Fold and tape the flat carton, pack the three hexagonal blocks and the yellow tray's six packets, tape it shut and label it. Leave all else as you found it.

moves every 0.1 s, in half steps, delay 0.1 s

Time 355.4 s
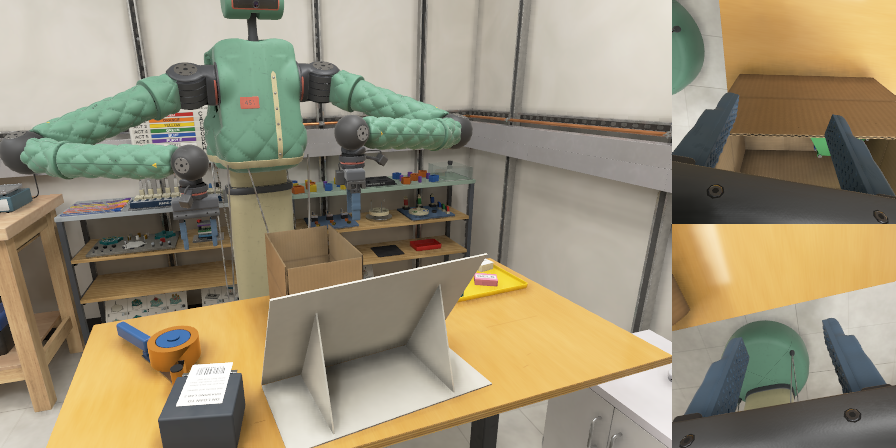C517 R409591517500600500405500469060e287529549 L516579533500600500511500401070e599530627

L620536530500514500500e541490584
L616540531500514500500e533494576
L620546530500514500500e529494574
L618546531500514500500e524490567
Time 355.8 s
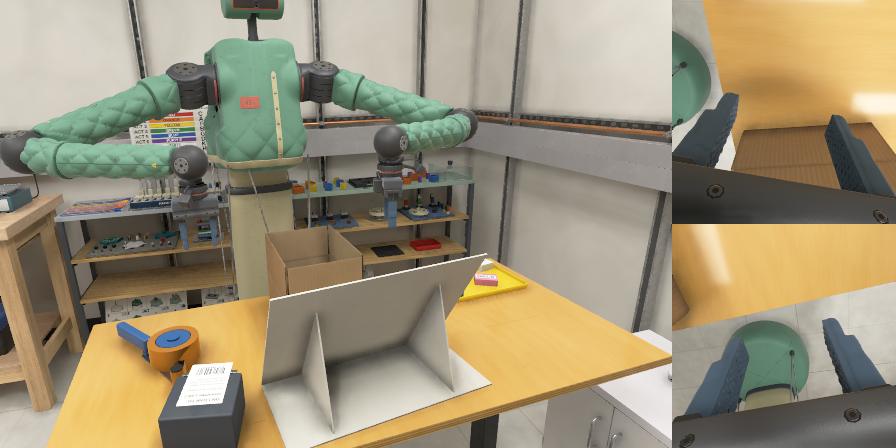C517 R409591516500600500405500469060e287529549 L537586538500600500502500400070e606528642

L620550532500514500500e522488567
L618548531500514500500e518490559
L618548531500514498500e513494551
L616548531500514498500e511496547
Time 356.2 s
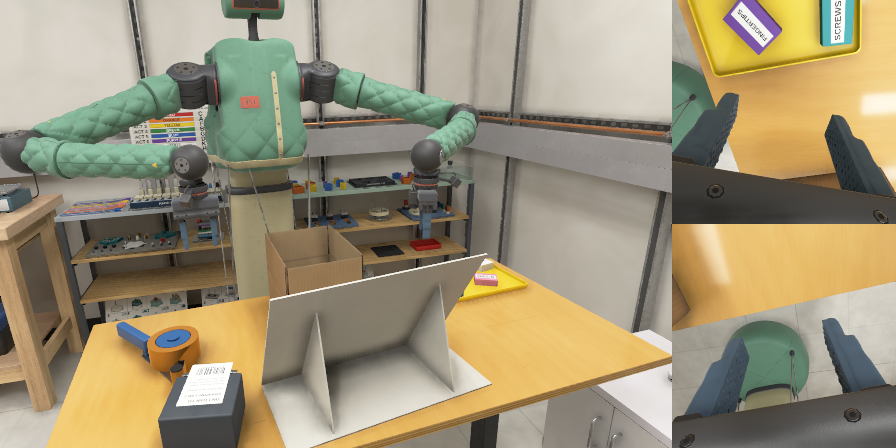C517 R410591517500600500405500469060e287529549 L562596543500600500492500400070e612525657

L616548531500514500500e509496542
L616546529500512500500e506496536
L616546531500512498500e504498530
L606542527498512498500e503498522
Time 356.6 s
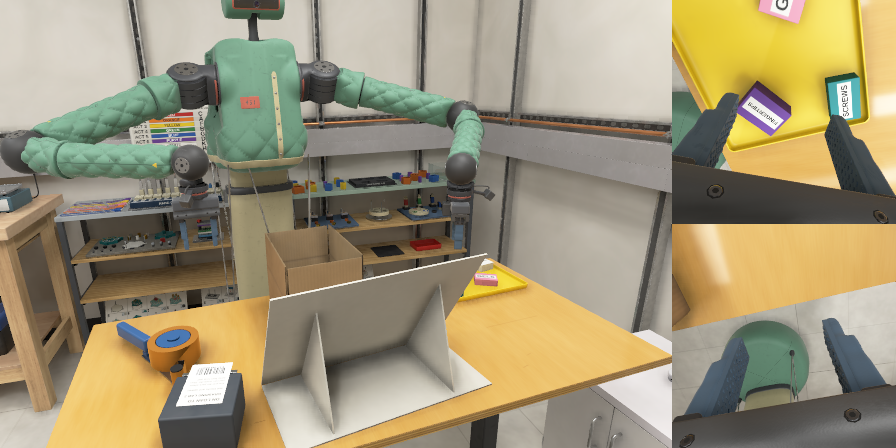C517 R410591517500600500405500469060e287529549 L587607549500600501482501402070e615523668

L567526520498508500500e501504508
L525508508500504500500
hold
hold
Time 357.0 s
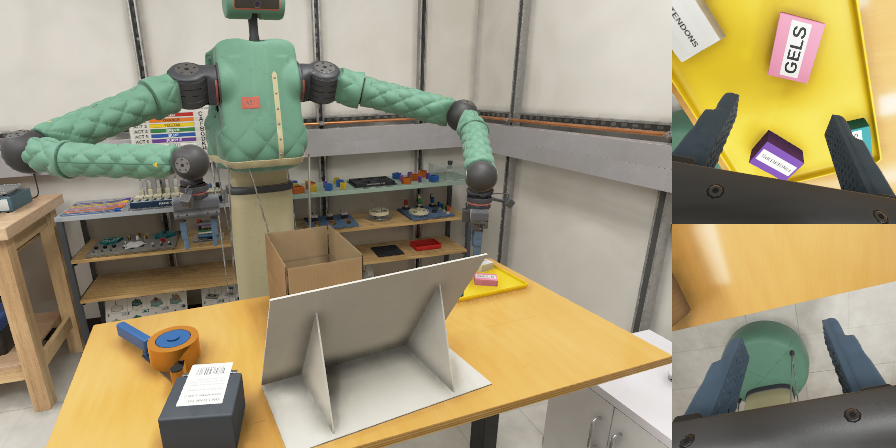C517 R410591517500600500405500469060e287529549 L599612552500600500477500403070e616522673

hold
hold
L496496500
L494494500
hold
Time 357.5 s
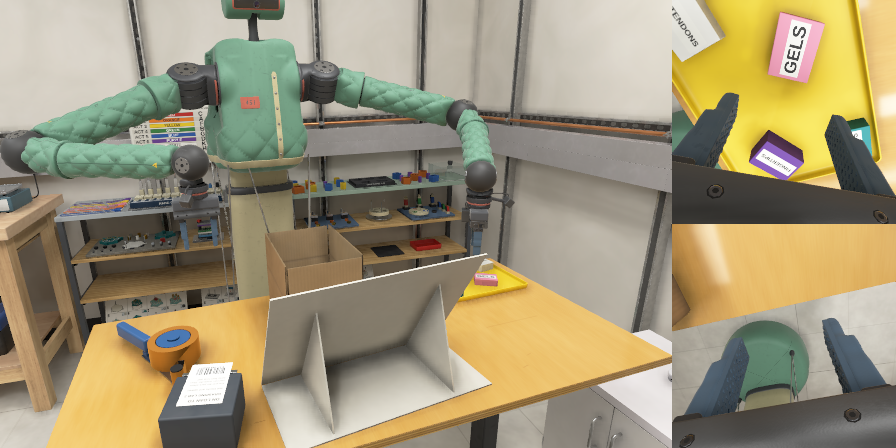C517 R410591517500600500405500469060e288529549 L599612552500600500477500403070e616522673

hold
hold
L516536495
L534576492
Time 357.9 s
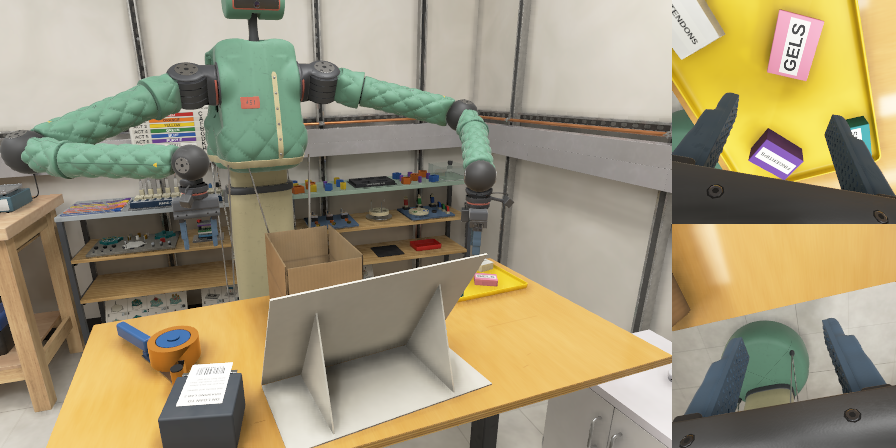C517 R410591517500600500405500469060e288529549 L599612552500600500477500403070e616522673

L534596492
L524586492
L510568497e486530467
L502548502e488524475
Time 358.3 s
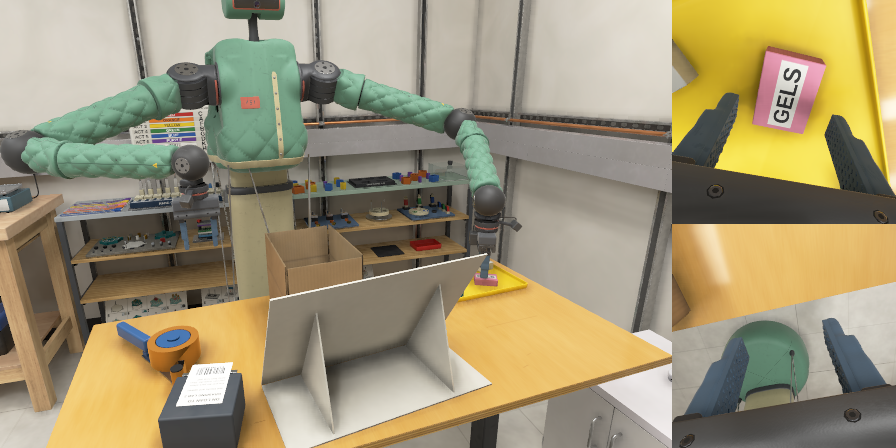C517 R410591516500600500405500469060e288529549 L605631550499600501477500403070e613530669

L498522502
hold
hold
L498496500500500500460
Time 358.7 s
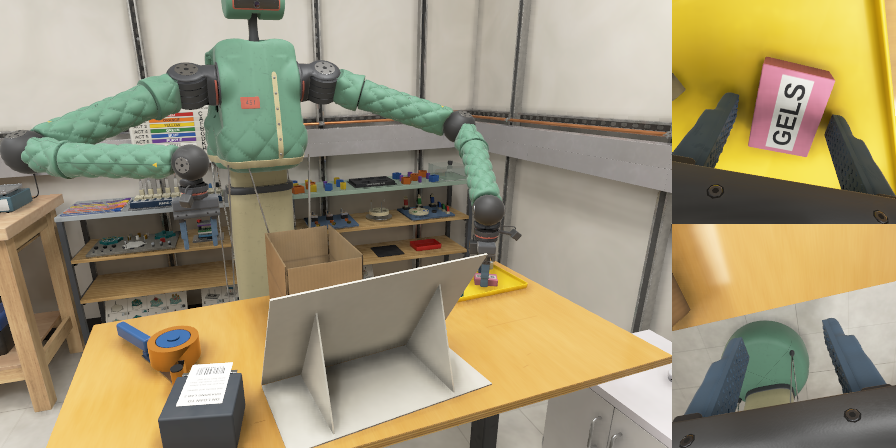C517 R410591517500600500405500469060e287529549 L605636550500600500477500403070e612532667

L498498500500500500460
L498498500500500500460
L498496502500500498460
L498496502500500498460
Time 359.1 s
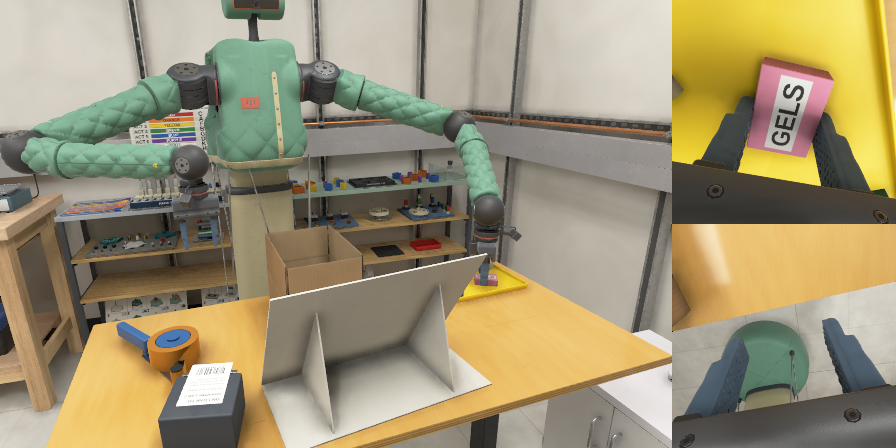C517 R410591517500600500405500469060e288529549 L605636550500600500477500403045e612532667

L498496502498500500490
L498496502498500500490
L498496502500500500490
hold
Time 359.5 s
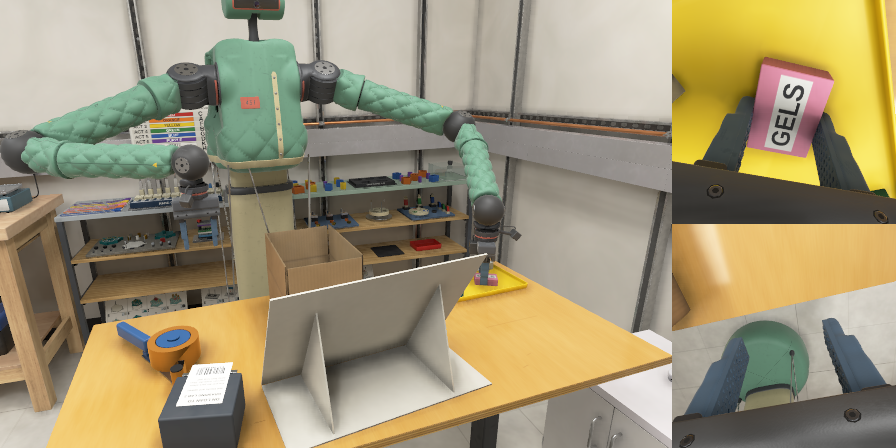C517 R410591517500600500405500469060e287529549 L606636550500600500477500403045e612532667

hold
hold
hold
L496442500
L492390499
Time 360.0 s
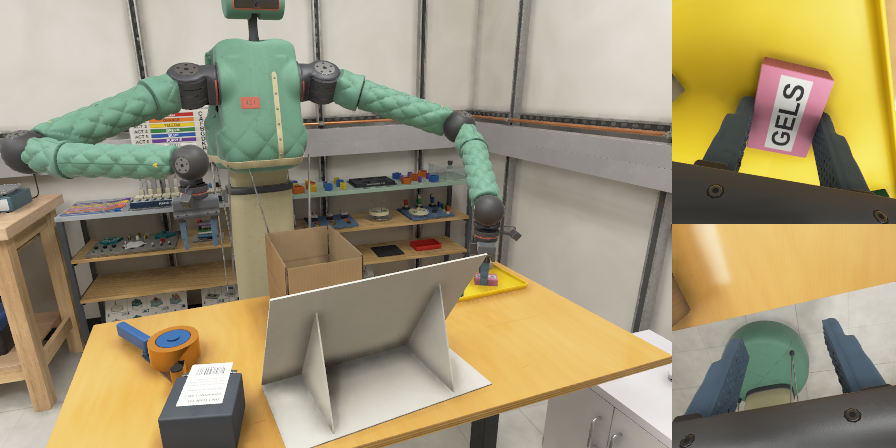C517 R410591517500600500405500469060e288529549 L605636550500600500477500403045e612532667

L474372496500494500500e512460503
L447392493500488500500e507470490
L417414483500486500500
L394432479502486500500
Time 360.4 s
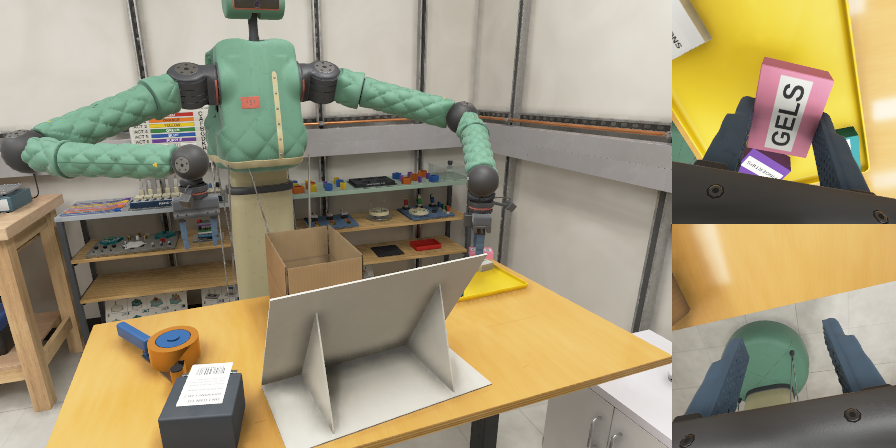C517 R409591517500600500405500469060e287529549 L596611548500600499484499401045e615523670

L378440474502486500500
L374440474500486500500
L374442476500486502500e484514437
L372444476500486502500e482514431
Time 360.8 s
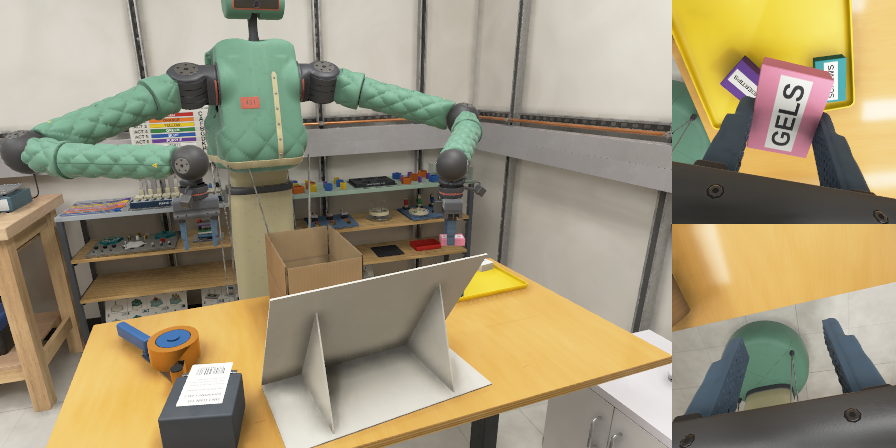C517 R410591516500600500405500469060e288529549 L574601543501600500492500400045e614525664

L374442474500486500500e479512423
L372444474500486500500e475516417
L374444476500486500500e470516414
L374444476500486500500e466518412
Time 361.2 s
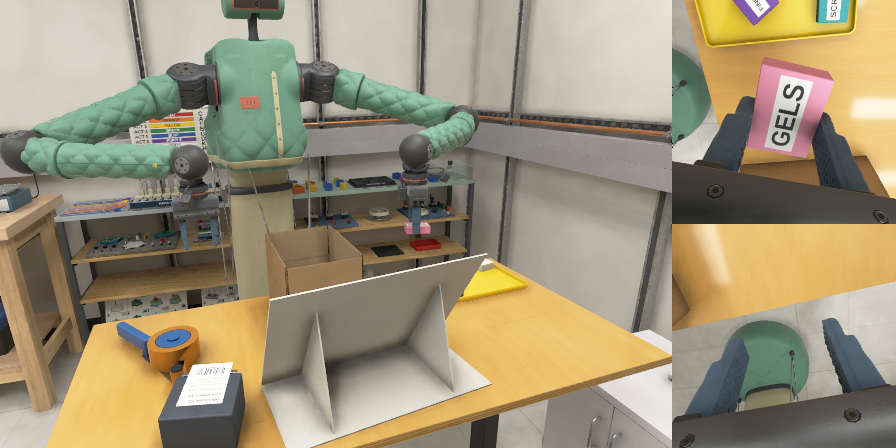C517 R409591517500600500405500469060e288529549 L545588538500600500504500400045e609527647

L376446476500486500500e460518406
L374452474500486500500e454518401
L370458474500486502500e447520399
L370466474500486502500e441522400
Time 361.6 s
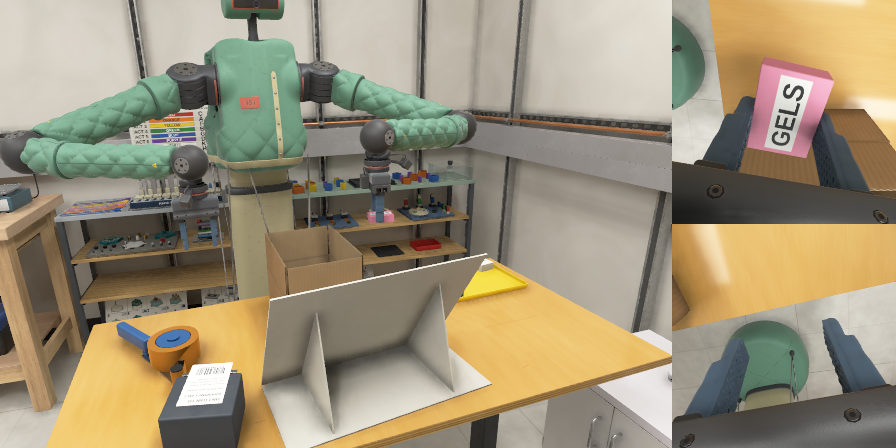C517 R409591516500600500405500469060e287529549 L522580533501600500513500401045e603529634

L370474474500486500500e433524398
L370482474500486500500e427524398
L380500478500486500500e426528411
L399520482498486500500e433532430
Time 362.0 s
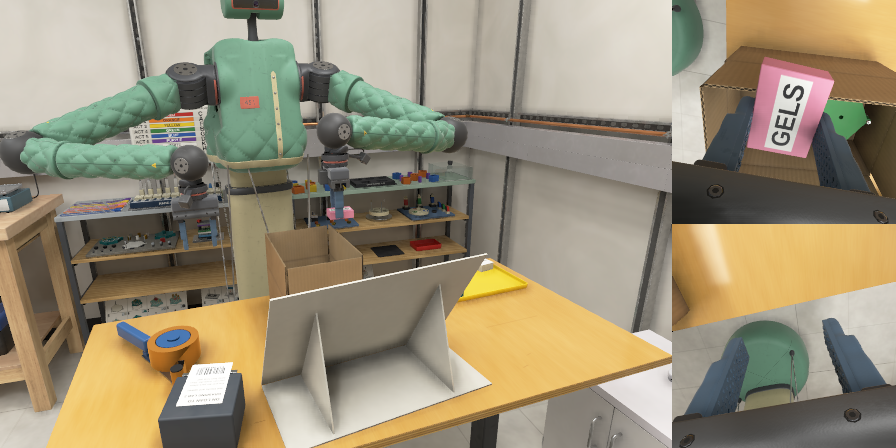C517 R409591516500600500405500469060e287529549 L496576527500600501523500403045e590533614

L429556488498486500500
L464588496498488502500
L488616501500492502500
L498628502e477556514
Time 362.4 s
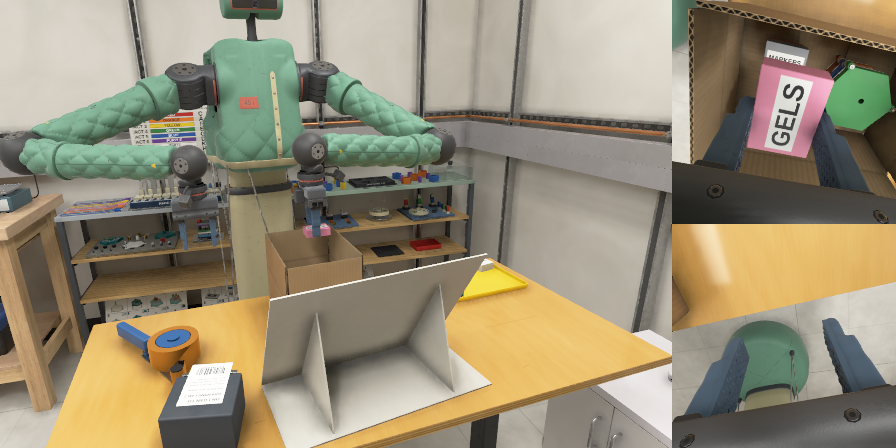C517 R409591516500600500405500469060e288529549 L482589525500600500532500405045e580541606

L502634502e479552513
L502624502e479548513
L500594504e481540509
L500556504
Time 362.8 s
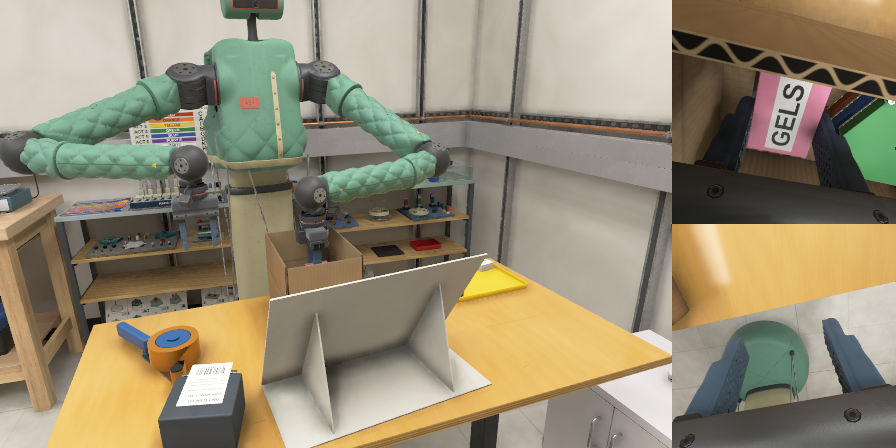C517 R409591516500600500405500469060e287529549 L482618525500600501532501405045e575554610

L502524502
L502508502498500500513
L502496502
hold
